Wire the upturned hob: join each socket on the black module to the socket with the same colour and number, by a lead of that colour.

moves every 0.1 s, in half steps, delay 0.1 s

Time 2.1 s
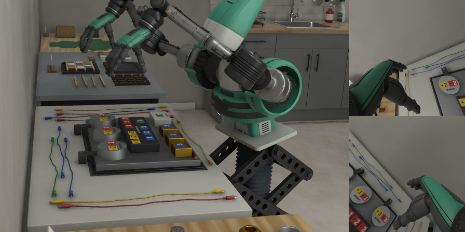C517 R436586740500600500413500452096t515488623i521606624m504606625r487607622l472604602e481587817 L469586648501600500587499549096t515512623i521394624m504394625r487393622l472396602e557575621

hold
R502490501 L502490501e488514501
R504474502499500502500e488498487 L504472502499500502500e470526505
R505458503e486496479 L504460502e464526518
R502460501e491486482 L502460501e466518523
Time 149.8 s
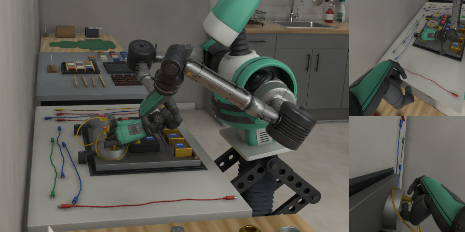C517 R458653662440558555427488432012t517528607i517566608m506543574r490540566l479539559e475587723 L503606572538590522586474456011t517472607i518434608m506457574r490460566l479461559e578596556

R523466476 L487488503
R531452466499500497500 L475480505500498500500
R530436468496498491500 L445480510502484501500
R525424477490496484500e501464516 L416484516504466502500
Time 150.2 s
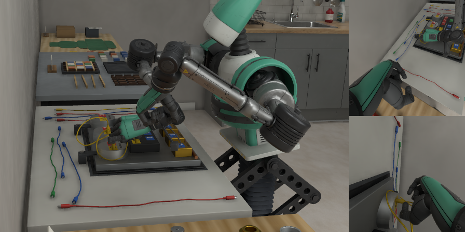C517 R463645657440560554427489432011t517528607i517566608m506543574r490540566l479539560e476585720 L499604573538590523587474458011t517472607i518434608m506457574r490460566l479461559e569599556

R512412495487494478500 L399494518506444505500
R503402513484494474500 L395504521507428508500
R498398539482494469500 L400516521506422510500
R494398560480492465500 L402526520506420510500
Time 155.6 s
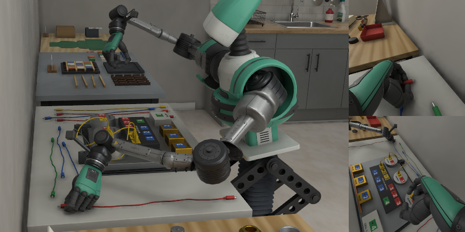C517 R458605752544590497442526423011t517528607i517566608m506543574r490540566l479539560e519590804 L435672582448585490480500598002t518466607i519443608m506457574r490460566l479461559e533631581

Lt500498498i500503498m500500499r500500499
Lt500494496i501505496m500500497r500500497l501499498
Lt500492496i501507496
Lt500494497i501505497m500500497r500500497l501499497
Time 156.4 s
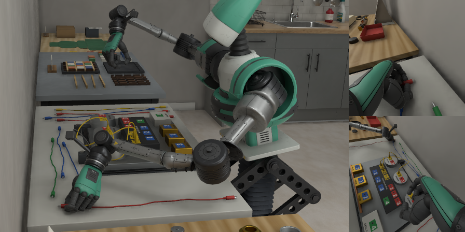C517 R458605752544590497442526423011t517528607i517566608m506543574r490540566l479539560e519590804 L435673582448585490480500598000t518465605i519444607m506457568r490460561l479460555e533631581

L500484500
L500464500500502500500t500498499i500503499m500500497r500499497l500499498
L502432505500512500500t500499499i500502499l500499498
L505406512499526502500m500499498
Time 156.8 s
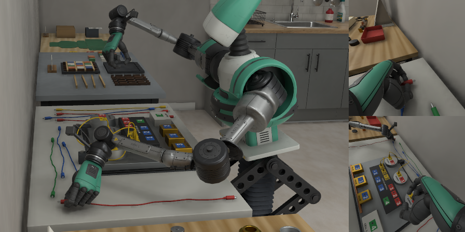C517 R458605752544590497442526423011t517528607i517566608m506543574r490540566l479539560e519590804 L435665583448585492484500599001t518465606i519443607m506456565r491459558l479459553e534629579

L508394520499544502500r499498499e529458452
L511392528498562499500t500498499i501504498
L513398540498572499500t500497499l500499499
L515406555500574500500t500496498i501505497r500499499
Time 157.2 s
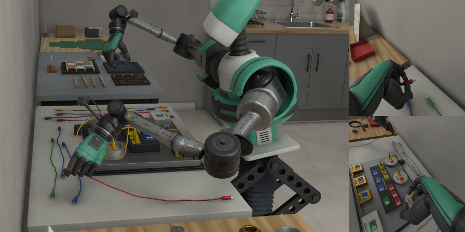C517 R458605752544590497442526423011t517528607i517566608m506543574r490540566l479539560e519590804 L437643589449585512525501597001t518465606i519443607m506456564r490457557l478459552e541620569

L517416569499574502500i501506497m500499499
L518426579497576501500t500494497e523466476
L519438586494576495500i501507497
L521448591488574489500t501492496i502508496
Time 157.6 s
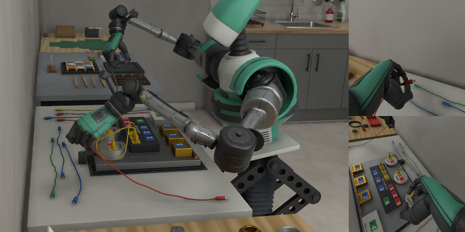C517 R458605752544590497442526423011t517528607i517566608m506543574r490540566l479539560e519590804 L441627606463586535571502570001t518465606i519444607m506455563r490457556l478458551e546614565

L520458593473568482500t501492497
L520468593459564479500
L517476594449562481500t501493497i500507496
L519482595445560485500t501494497i500507497
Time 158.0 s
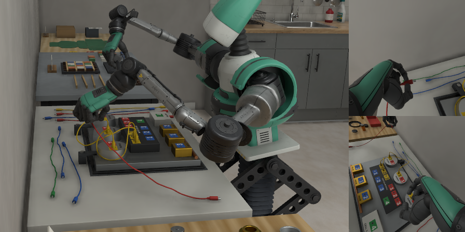C517 R458605752544590497442526423011t517528607i517566608m506543574r490540566l479539560e519590804 L446620626491597521596503528001t518465606i520444608m506455563r490457556l478458551e533608570

L520488593443560493500t500497498i499504498e434460547
L523494592442560500500e442462547
L523500592441560506500m500501501r500500501e449468548
L522508594443556511500l500501501e452474550
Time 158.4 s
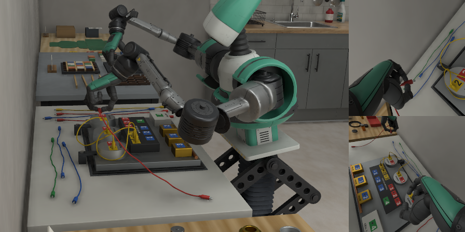C517 R458605752544590497442526423011t517528607i517566608m506543574r490540566l479539560e519590804 L451619644493598481598503482001t518466606i519444608m506455563r490457556l478458551e520601580

L522518599442546518500e450476560
L523530601441534524500e446478576
L522548599441518528500e444482597
L518562588443506529500
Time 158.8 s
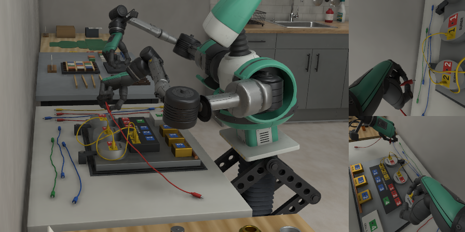C517 R458605752544590497442526423011t517528607i517566608m506543574r490540566l479539560e519590804 L454625663470578445590503456001t518466606i519444608m506456564r490457557l478459552e508596597

L510572559460500522500
L503574529478498513500t501496499i501505498
L497560505t501495498i501506497r500500499
L497540496t501496499i501504498
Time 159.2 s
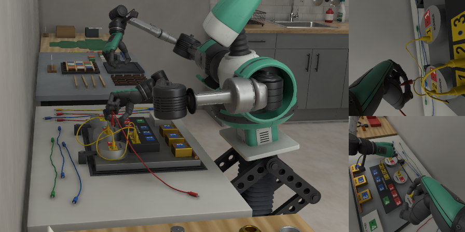C517 R458605752544590497442526423011t517528607i517566608m506543574r490540566l479539560e519590804 L455638671463561430590504456001t518466606i519444608m506456564r490457557l478459552e504599610

L498520495
L501506498
Lt500496498r500500501
hold
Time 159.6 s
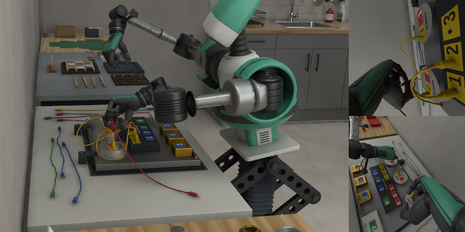C517 R458605752544590497442526423011t517528607i517566608m506543574r490540566l479539560e519590804 L455641671463562431589504456001t518466607i519444608m506456564r490457557l478459552e504601610

hold
L499506497495500502500
L499514497490500506500
L499524497489500508500e498500513
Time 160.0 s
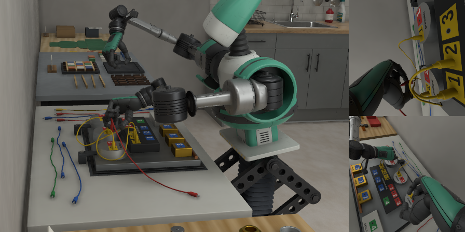C517 R458605752544590497442526423011t517528607i517566608m506543574r490540566l479539560e519590804 L454642670462558429589504455001t518466607i519444608m506456564r490457557l478459552e504601610

L499532497490500506500e498504513
L499530497
L501526498497500501500
L500520500
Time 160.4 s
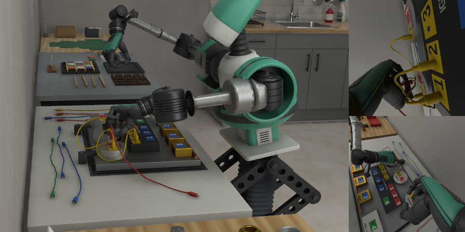C517 R458605752544590497442526423011t517528607i517566608m506543574r490540566l479539560e519590804 L454648670460554426589505455001t518466606i519444608m506456564r490457557l478459552e503602612

L500516500
L500510500
L500506500
L502506501t500495498i500505498m500500501
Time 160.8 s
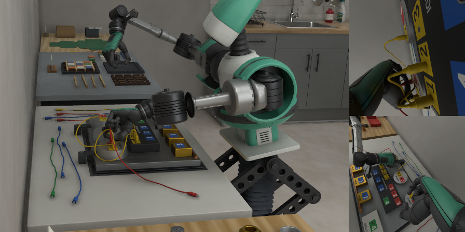C517 R458605752544590497442526423011t517528607i517566608m506543574r490540566l479539560e519590804 L454651670460554426589505455001t517466606i519444608m506456564r490457557l478459552e503604613

Lt501494498m500499500r500500499
Lt501493497i501506497l501499499
L501502498i501507496
L501504498t502489495i502510494
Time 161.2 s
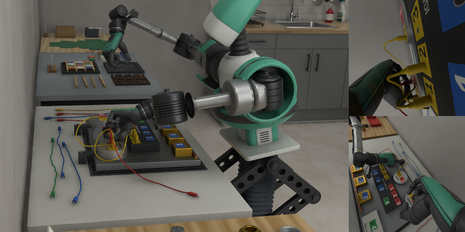C517 R458605752544590497442526423011t517528607i517566608m506543574r490540566l479539560e519590804 L454651670460554426589505455001t517465606i519444608m506455564r490457557l478458551e503604613

L502508501504500502500t503481489i504518488m500501501r500500501l500500501
L504514502507500504500t505473481i506524480
L502518501509500505500i506525480m500501500r499500500
L501520503509500505500i506525479m500499499l500500499
